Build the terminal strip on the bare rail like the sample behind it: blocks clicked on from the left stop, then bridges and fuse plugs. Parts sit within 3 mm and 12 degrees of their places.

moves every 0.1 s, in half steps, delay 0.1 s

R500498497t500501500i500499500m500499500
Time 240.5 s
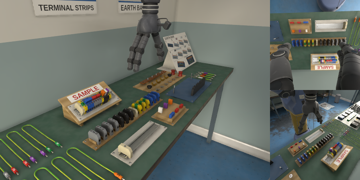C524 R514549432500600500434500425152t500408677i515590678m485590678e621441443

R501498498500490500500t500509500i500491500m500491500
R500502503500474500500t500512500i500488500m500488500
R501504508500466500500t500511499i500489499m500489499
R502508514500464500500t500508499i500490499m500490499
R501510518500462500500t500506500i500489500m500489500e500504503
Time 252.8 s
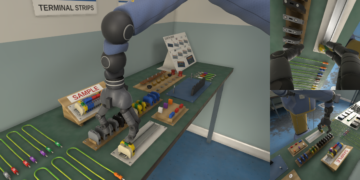C524 R485602386502600498591497458071t500453677i515546678m485548675e561473449

Rm500498505
R501528498m500497506
R501524498t500495500i500505500m500502506
R503506500m500503506
R505488506m500503506e517484501
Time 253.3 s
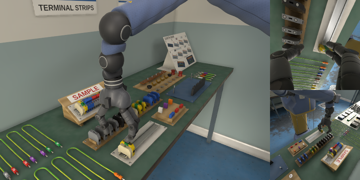C524 R485602386504600496591495458073t500452677i515546678m485548676e561474449

R514480524m500504504
R525478542m500502501
R536482565m500500498
R539492583m500499497e582502531
R543498591e586506529
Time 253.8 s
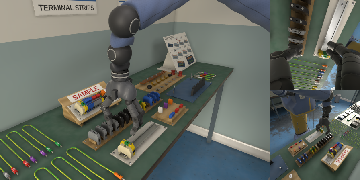C524 R490598396500600499591500458080t500448677i515550678m485551681e573471453

R542498593e582512525
R542498593m500500499e583512524
R543496591
R545496593
R543498591
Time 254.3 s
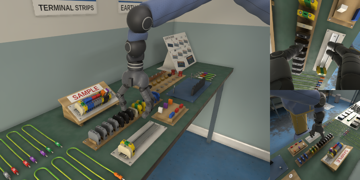C524 R502598422499600499591500458080t500448677i515550678m485550678e597473460

R542498590e565512510
R542498593e564508506
R543498591
R543498591
R543496591
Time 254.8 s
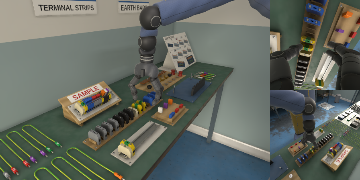C524 R514598449499600499591500458080t500448677i515550678m485550678e617477462

R543498591e544512501
R542498590e536508500
R538496585e530510500
R531496567
R523498546
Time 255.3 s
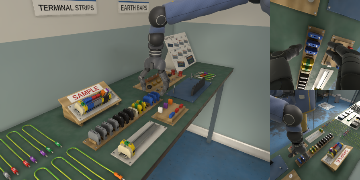C524 R526598475499600499591500458080t500448677i515550678m485550678e630480463

R511500521
R502500504
hold
R500498497501500498500
hold
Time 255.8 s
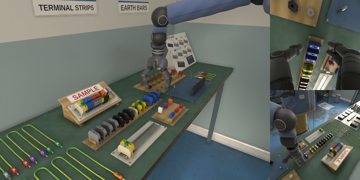C524 R529599482499600500591500458080t500448677i515550678m485550678e632481463

hold
R501526496t500504500i500496500m500496500
R499550494t500512500i500488500m500488500
R500544497t500512500i500488500m500488500
R500524497t500512500i500488500m500488500
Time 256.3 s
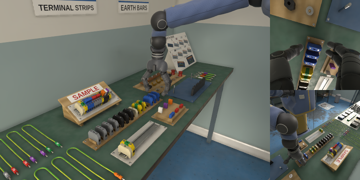C524 R530605481500600500591500458071t500452677i515546678m485546678e631484464

R500508497t500505499i500496499m500496499
R501496496t500518495i500486497m500486497
R501476496t500532489i500476493m500475493
R498458496t500536485i500472491m500469490e505482494
R495442486t500529489i500484495m500468491e503476492
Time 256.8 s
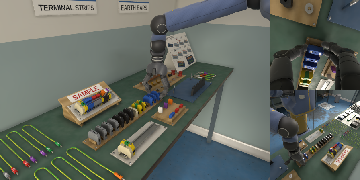C524 R529607481500600500591500458042t500468675i515525675m485538678e631485464

R492436471t500522493i500495500m500467492e502474491
R483450447t500515497i500505504m500470494e492478494
R477474424t500509499i500509504m500475495e484486498
R472488408t500504500i500512504m500480497e473490499
R469494400t500502499i500512503m500484497e467492500
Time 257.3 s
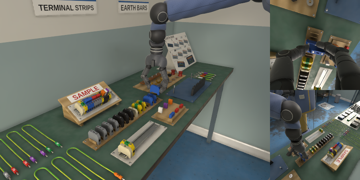C524 R526594470500600500591500458035t500471675i515514674m485542679e630478462

R469498396t500501500i500510503m500487498e462492501
R468498394t500501500i500507502m500489498e457492500
R468498394t500502500i500505501m500491499e453492499
R468498394t500502499e447492497
R468496394i500503500m500493499e442490496
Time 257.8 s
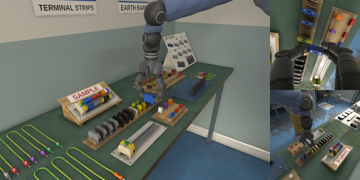C524 R517594443500600501591500458045t500465677i515528677m485538679e618474461

R468496394i500501500e439490494
R468498394t500507499i500499500m500491498e435492493
R468498394t500510498i500495499m500488497e432492490
R468498397t500513497i500493499m500485497e427492487
R469498396t500511497i500495499m500486497e423490481
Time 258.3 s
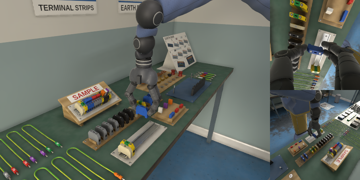C524 R508594414500600501591500458046t500465677i515529677m485537679e598469458

R468498397t500509498i500499500m500489498e422494480
R469502403t500506499i500503500m500490498e423496479
R475516420t500504499i500504500m500491498
R484532442t500503500i500505501m500492499
R492542468
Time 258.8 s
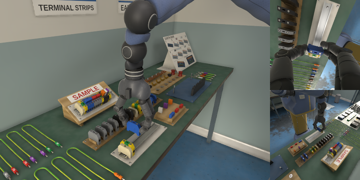C524 R500596388501600501591500458044t500465677i515527677m485537679e574466451

R498542486t500505499i500501500m500490498
R499526494t500507499i500499500
R500510497t500507498m500491498
hold
Rt500506499m500492498
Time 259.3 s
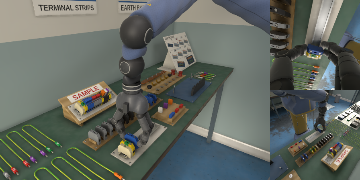C524 R498605384500600500591500458046t500464677i515529677m485537679e568473452

R500498497t500505499i500501500
R500498497
R500498497
R496502492500498500500t500506499i500499500m500490498
R493506487500496500500t500507499m500489498
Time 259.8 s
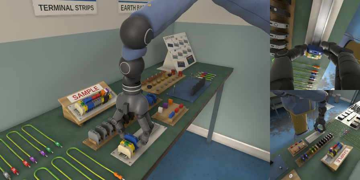C524 R498605384500600500591500458046t500465677i515529677m485537679e568473452

R493510487i500498500e484504495
R495510491t500507498m500490498
R498508493t500506498i500501500m500491498
R500506497t500504499m500492499
Ri500502500
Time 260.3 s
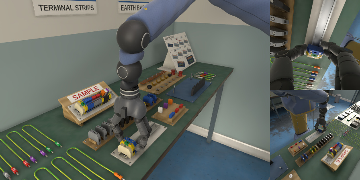C524 R496608381500600500591499459045t500465677i515528677m485537679e564474451

Rt500506499i500500499m500490498
Rt500508498i500498499m500489497
Rm500488497
Rt500510498i500497500
Rt500510498m500487498
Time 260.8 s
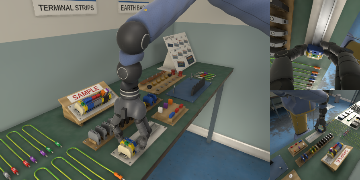C524 R496608382500600499591500459045t500465677i515527676m485537678e564474451

Rt500505499i500499500m500493499
R501502496t500499500i500502500m500499500
R501500496t500498500i500504500m500501500
R501496498t500497500i500505500m500503500
R497480500t500496500i500505500m500504500
R493456502t500492500i500511501m500507500
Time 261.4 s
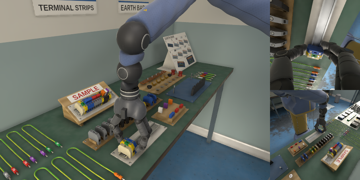C524 R496608382500600500591500459049t500463677i515529677m485539678e564474451

R483448509t500491500i500514501m500508500
R468458518500502500500i500512501m500504500
R460478525e499490494
R466502522
R477516513502502501500i500502500
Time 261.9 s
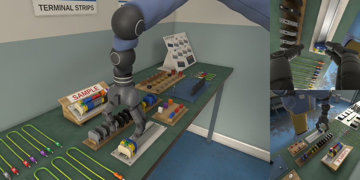C524 R490599386500600499591500459069t500453677i515544678m485546678e566469450

R489522504
R497524500
R498534499
R498534499
R498532499
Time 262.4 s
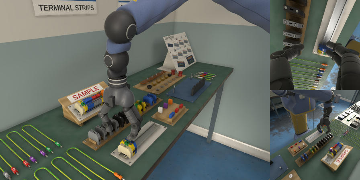C524 R487602388502600498591497458072t500453677i515546678m485548675e564472450

R500530500m500497504
Rm500496505
Rm500495506
R503516500t500495500i500505500m500500506
R503496502m500500506
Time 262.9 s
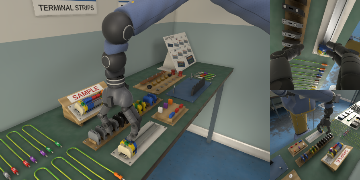C524 R487602388504600496591495458072t500453677i515546678m485549675e563473450

R509484515m500501505
R520480536m500501503e547484511
R529480558m500501500e565488520
R537486577m500500497e579500528
R540494589e584510529
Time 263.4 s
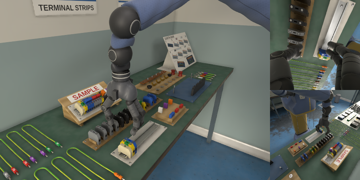C524 R490599397500600499591499458080t500448677i515550678m485550681e573470452

R541498595e585514528
R539500593m500501499e580514524
R539498593e575514520
R541496595e575514517
R542498593e570516514
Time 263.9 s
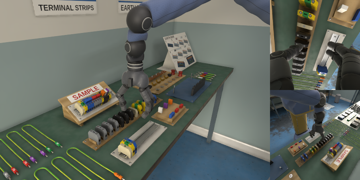C524 R502598423499600499591500458080t500448677i515550678m485550678e596472459

R542498593e567516511
R541498595e564514509
R539496593501498498500
R540498592
R540498592
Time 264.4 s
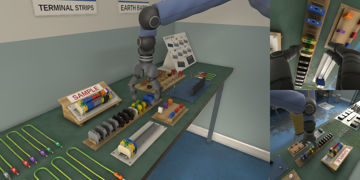C524 R513598450500600499591500459080t500448677i515550678m485550678e615475462

R540498592e546512503
R536498578e534508501
R526496558e522508501
R514498534e512506501
R504500511
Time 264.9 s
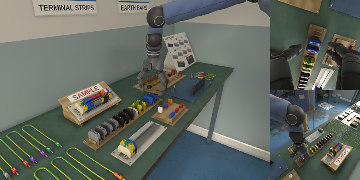C524 R524598473500600499591500459080t500448677i515550678m485550678e627478463

R501500498
hold
R500498497
hold
hold
R501524496t500508500i500492500m500492500
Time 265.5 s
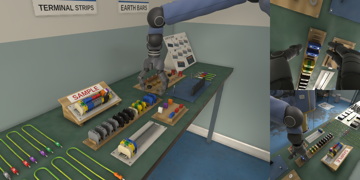C524 R524599475500600500591500459080t500448677i515550678m485550678e627479462

R501550496502502501500t500512500i500488500m500488500
R500544497t500512500i500488500m500488500
R500524497t500511500i500488500m500488500e498528509
R501506496500500500500t500511498i500492499m500492499e502522507
R501496496t500503500i500498500m500497500
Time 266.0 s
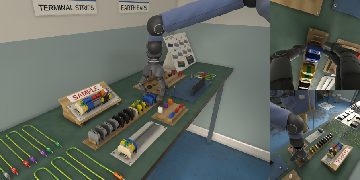C524 R524608475500600500591500458054t500461677i515537678m485538678e626484464

R500478497t500507499i500496500m500494499
R498458496t500519495i500487497m500482496
R497440485t500531489i500478494m500473492
R495436471t500526491i500484495m500475493
R486452446t500520494i500494499m500476494e490476493
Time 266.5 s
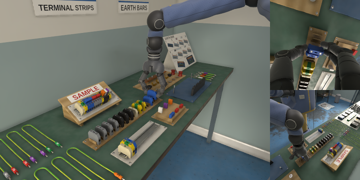C524 R524601473500600500591500458040t500468676i515522675m485539679e627482464

R478474420t500510497i500505502m500478496e478480496
R473488404t500505499i500509503m500482497e471486498
R474496396t500503500i500510503m500485498e463492499
R473498394t500502500i500508503m500487498e460494499
R473496394t500502500i500506502m500489498e454492497
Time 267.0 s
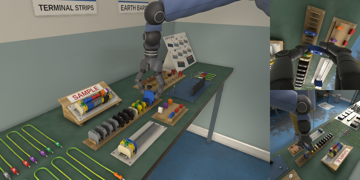C524 R518594452500600500591500458041t500467676i515523676m485539679e621476462

R472496392i500505501m500491498e448490495
R472498392t500503499e444490494
R472498392t500503499i500503500m500493499e439492494
R472498392t500504499i500501500m500492499e435492493
R472498392t500507498i500498499m500489498e430492489
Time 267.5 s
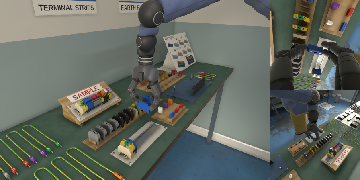C524 R510594423500600501591500458047t500464677i515530678m485537679e605472460

R471498394t500511497i500495499m500487497e428490485
R472498395t500512497i500495499m500486497e425492483
R474502399t500511498e425498483
R478516417t500509498m500487498e433508486
R484532442t500508498i500501500m500488497
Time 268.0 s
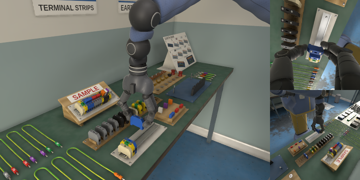C524 R502595394500600501591500458043t500466676i515526677m485537679e582468454

R493542467t500506499i500502501m500490498
R498544486t500504499i500503501m500491498
R499528494i500503501
R500508497t500504499
R501500496
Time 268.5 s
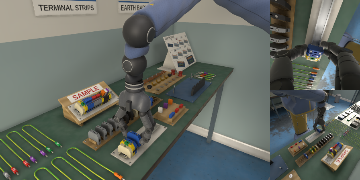C524 R500605386500600500591500458045t500465677i515528677m485537679e571474454

Rt500507499i500499500m500489498
Rt500508498i500498499m500488497
Rt500509498
R500498497t500508498m500489498
R495502491500498500500m500490498
R490508487
